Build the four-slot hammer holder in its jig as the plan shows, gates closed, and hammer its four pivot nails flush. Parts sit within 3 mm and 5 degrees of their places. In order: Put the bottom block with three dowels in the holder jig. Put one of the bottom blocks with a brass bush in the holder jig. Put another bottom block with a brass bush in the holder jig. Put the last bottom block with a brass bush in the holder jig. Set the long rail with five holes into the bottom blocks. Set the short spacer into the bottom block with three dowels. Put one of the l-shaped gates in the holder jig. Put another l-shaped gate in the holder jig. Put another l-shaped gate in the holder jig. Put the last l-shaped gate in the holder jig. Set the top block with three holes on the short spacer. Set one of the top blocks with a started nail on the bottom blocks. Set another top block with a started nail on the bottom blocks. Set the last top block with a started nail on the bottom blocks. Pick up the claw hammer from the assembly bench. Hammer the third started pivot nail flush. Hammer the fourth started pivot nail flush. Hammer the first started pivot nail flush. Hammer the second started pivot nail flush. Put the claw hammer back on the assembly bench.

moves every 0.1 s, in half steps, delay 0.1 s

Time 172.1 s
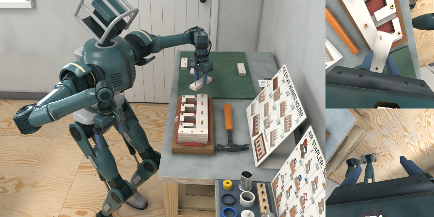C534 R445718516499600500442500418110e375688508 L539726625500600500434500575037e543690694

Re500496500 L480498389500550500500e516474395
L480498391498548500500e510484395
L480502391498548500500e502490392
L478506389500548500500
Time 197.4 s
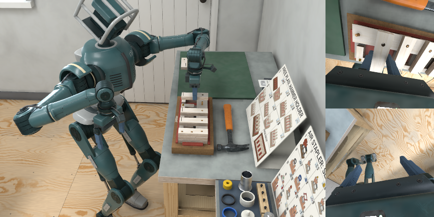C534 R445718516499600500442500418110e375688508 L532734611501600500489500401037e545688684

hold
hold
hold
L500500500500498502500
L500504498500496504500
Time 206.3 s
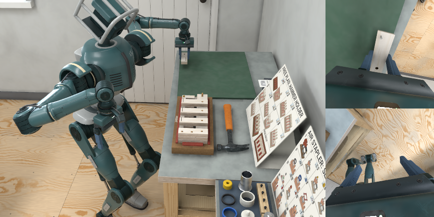C534 R445718516499600500442500418110e375687508 L525745744500600500400500506037e451691750

L514400467498514500500e526474503
L527412444498524500500e546470505
L538434424500534502500
L543458409500540500500e570466504
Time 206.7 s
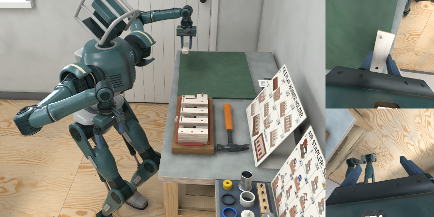C534 R445718516499600500442500418110e376688508 L529725736500600499402501518037e456687751

L546480399500544500500e574456498
L548490395500546500500e584462493
L544498391498546500500
L538500392498546500500
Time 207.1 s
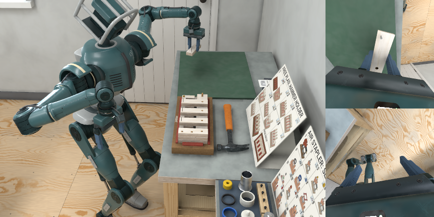C534 R445718516499600500442500418110e375688508 L538721714500600501413499549037e472679751

L532500390498546498500
L524500388500546498500
L514500387500546500500
L506500388500546500500
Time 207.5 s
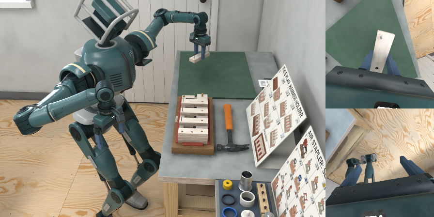C534 R445718516499600500442500418110e375688508 L544721688500600500437500578037e500684745

L500500386500544500500
L492500386498544500500
L484500389498544500500e602546418
L478500387500542498500e593538407
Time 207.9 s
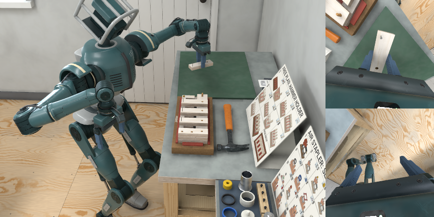C534 R445718516499600500442500418110e375688508 L542721664500600500466500594037e522695730

L476502389500540498500e581522403
L474508387500542500500e569502404
L476516391500542500500e553482415
L476526399500538500500e542478422
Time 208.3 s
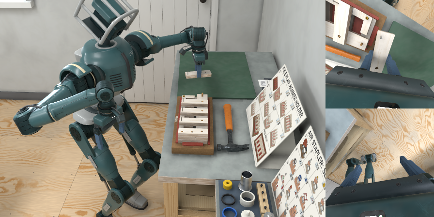C534 R445718516499600500442500418110e375687508 L537723641500600501496499600037e537696709

L484544427498528500500e523488451
L490558459498516500500e509504479
L497550484e502516494
L500532496e498512504
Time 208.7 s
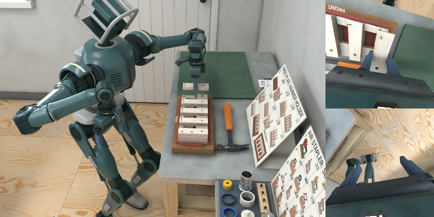C534 R445718516499600500442500418110e375687508 L534732630501600501510499599037e540695702

L500514500e498506504
hold
L500502502
hold
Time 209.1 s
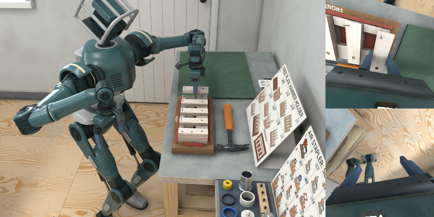C534 R445718516499600500442500418110e375688508 L534735630501600500510500600037e540697702

L500500500
L498502500500500502500
L496506500
L496510502
L498510502
L500512500498498500500
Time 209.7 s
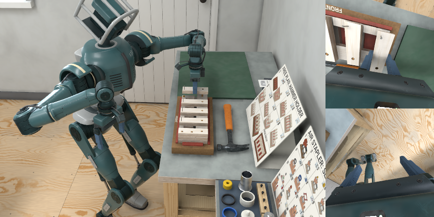C534 R445718516499600500442500418110e375688508 L534736630500600500510500600037e540697703

L500512498
L500512500500500500500
L502512502
L502510500
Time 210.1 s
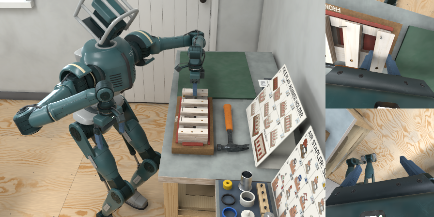C534 R445718516499600500442500418110e375688508 L533738630500600499509501600037e540698703

L502510500
L502512500
L500514502
L502514502
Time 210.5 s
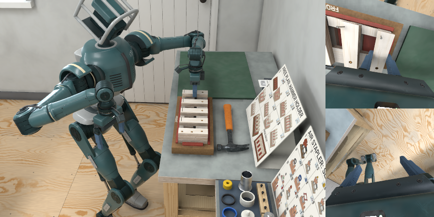C534 R445718516499600500442500418110e375688508 L533740630499600500509501600037e540699703

L502512500
L500500500
hold
hold
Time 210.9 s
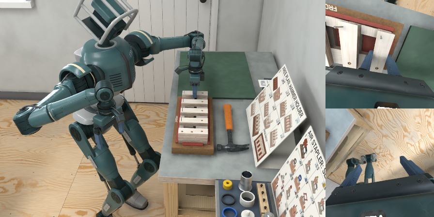C534 R445718516499600500442500418110e375688508 L533741630500600500509500600037e540699703

hold
hold
hold
L502500500500500500512
hold
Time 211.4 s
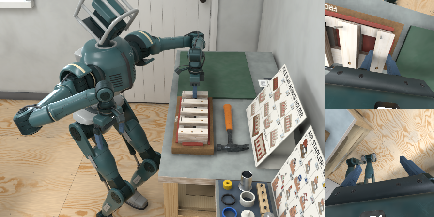C534 R445718516499600500442500418110e375688508 L533741630500600500509500600037e540699703

hold
hold
L500496500
L500486502
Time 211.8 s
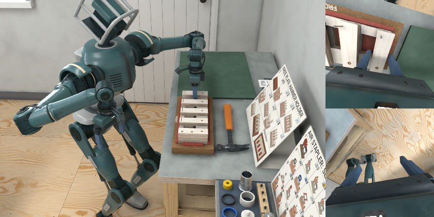C534 R445718516499600500442500418110e375688508 L534741630500600500509500600049e540699703

L500468500
L500448500
L505434488500490500500
Re498500500 L518430467500474500500e514454461
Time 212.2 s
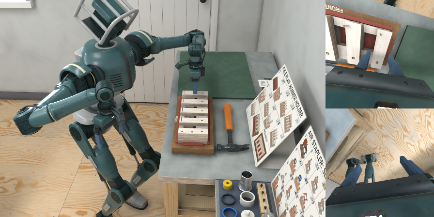C534 R445718516499600500442500418110e375688508 L534733630500600500509500600049e540697703

L533440446500460500500e515436447
L544462429500448500500e516452431
L548482421500440500500e516474423
L548494421500438500500
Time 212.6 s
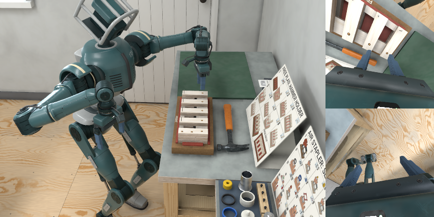C534 R445718516499600500442500418110e375688508 L541722618500600500477500597049e543687692

L550498419500438500500
L550500419498440500500
L550502419498440498500
L550502421500438498500
